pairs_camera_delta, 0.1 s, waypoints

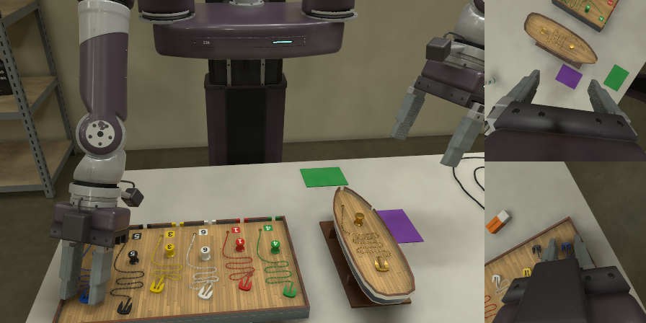R -225 184 578, -12 99 -1, -97 -12 21, 34. L 284 -27 636, -32 89 32, -40 -43 81, 94. Camera 493, 0 -85 -52

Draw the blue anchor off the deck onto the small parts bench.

R: position x=+0 y=+0 z=+0 grip=-22 | L: position x=+0 y=+0 z=+0 rotation rx=+0.0 ry=+0.2 rz=-0.1
